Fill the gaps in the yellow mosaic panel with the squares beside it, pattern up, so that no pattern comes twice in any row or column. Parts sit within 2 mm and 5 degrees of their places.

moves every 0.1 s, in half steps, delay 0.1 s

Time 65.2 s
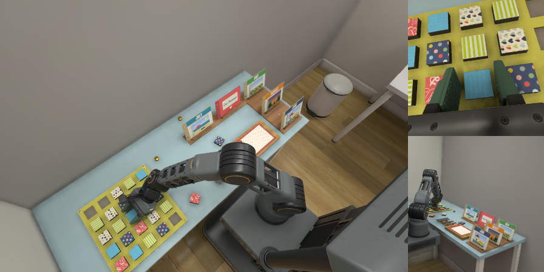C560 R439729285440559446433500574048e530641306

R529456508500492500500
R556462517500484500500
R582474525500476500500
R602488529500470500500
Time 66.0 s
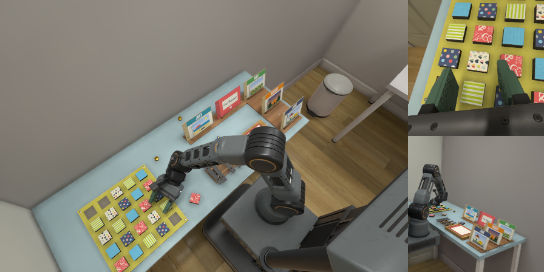C560 R471719294459559430414499550056e546629311

R617510535499464497500
R609516532499468497500
R597520528500470500500
R571520520500478500500
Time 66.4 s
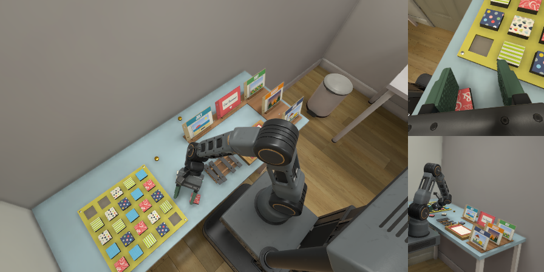C560 R491721300474559423405500532056e553626315

R546518515500486500500
R521514508501492498500
R506510502
hold
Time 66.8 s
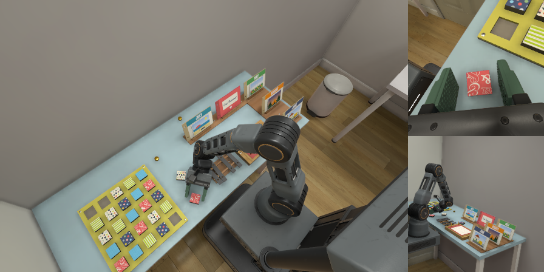C560 R502725303483559421402500520056e554626318

R500502500
hold
hold
R499510497500502500500
R501520496500504500500
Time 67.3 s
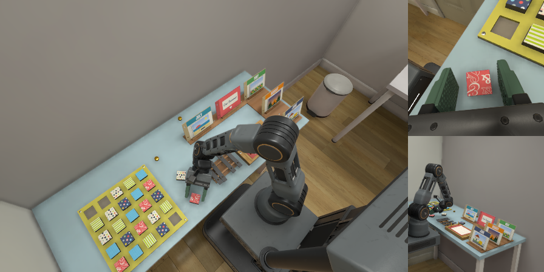C560 R502725303484559421402500520056e553627318

R501524496
R501520498500502500477
R500514500
R500508500
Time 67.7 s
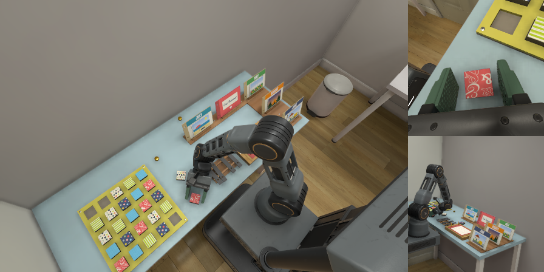C560 R502730302482559421403500522056e551628319

hold
hold
hold
hold
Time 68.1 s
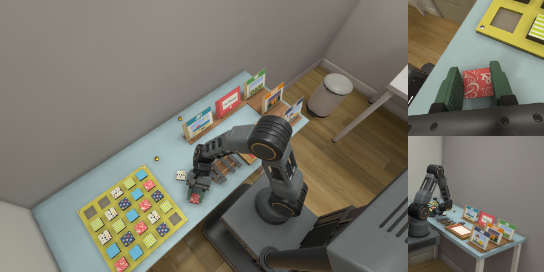C560 R502730302482559421403500522038e550629320

R500490500
R500476500
R496460499
R484450499498502499500
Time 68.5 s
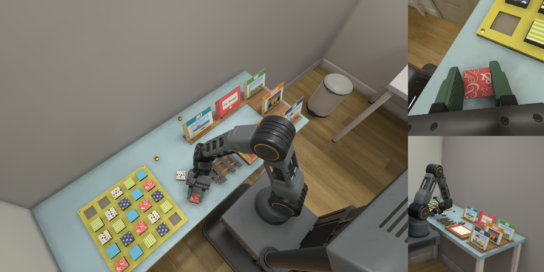C560 R502727302482559421403500522038e552628319

R461452497498506499500
R435462496499512502500
R410478493499518502500
R392488494500520500500
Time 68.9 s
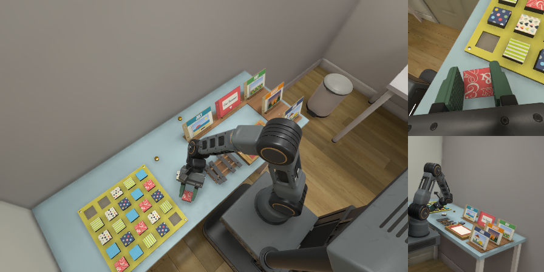C560 R492718301477559422404500528038e555625316

R385496493500522500500
R384500492501522503500
R384500492501524503500
R381500493500524500500
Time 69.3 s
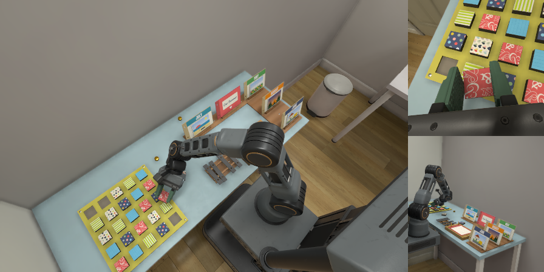C560 R469718300466559426409500542038e546630315

R382500494500524500500
R382500494499522502500
R384500492501522503500
R384500492500524500500
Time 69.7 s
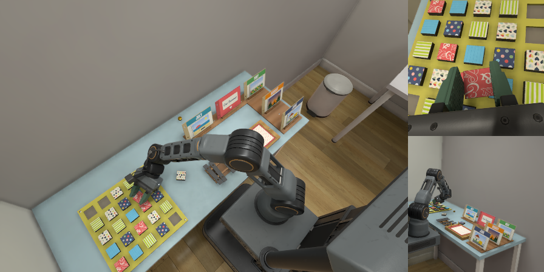C560 R445718299456559432417501555038e535638314

R382500494500524500500
R384502495501524503500
R394510495501522503500
R410516496500518500500
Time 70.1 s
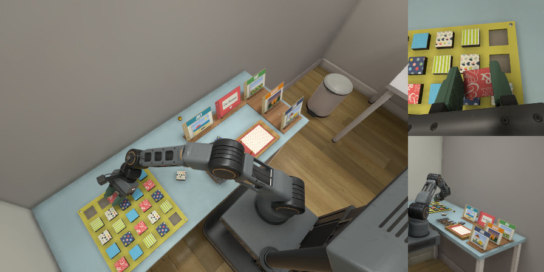C560 R421718297445559441426500568038e524649312

R435524499500512500500
R461528500502508501500
R483528500
R494524501
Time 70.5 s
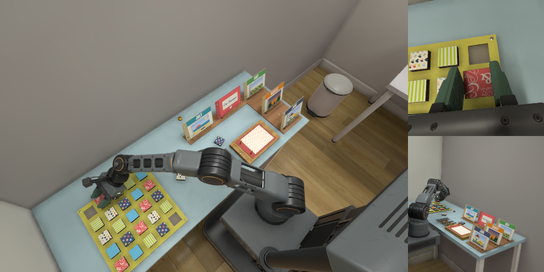C560 R409723296441559445432500573038e516661311

R499518502
R499510502
hold
hold
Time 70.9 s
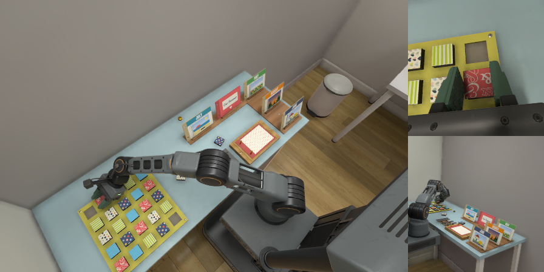C560 R408726297441559445432500573038e515663311

hold
R503508502500502500500
R503514502500504500500
R502514501
R500512500
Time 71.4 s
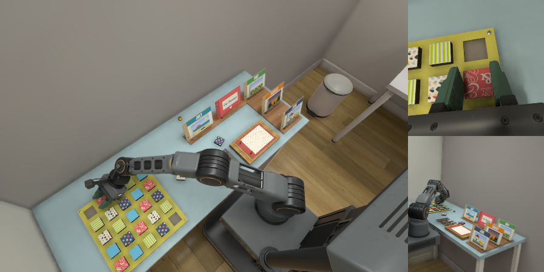C560 R409728297440559446433500575038e515663311

R500512500
R500510500
hold
hold
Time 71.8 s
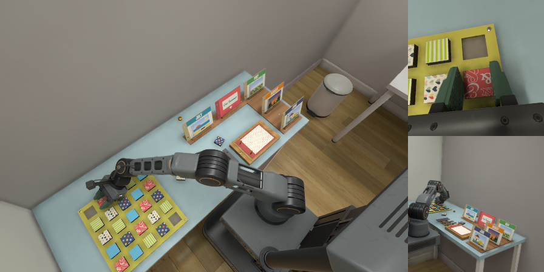C560 R409730297440559446433500575038e515664311

R500500500500500500510
hold
hold
hold
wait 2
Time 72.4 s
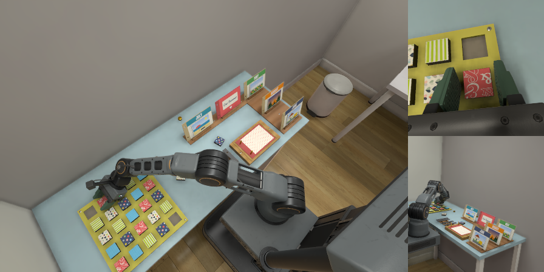C560 R409730297440559446433500575048e515664311

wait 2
R502490501
R502478501499502502508
R511464505499504502500
R523456509500506500500
R546458522500512500500
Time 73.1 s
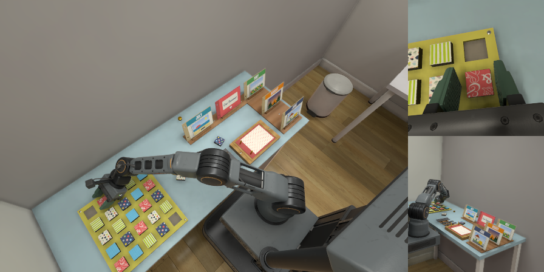C560 R410726297439559447434500575048e516661311

R566468531498520499500
R586482540498526499500
R597492543500528500500
R603500545500528500500
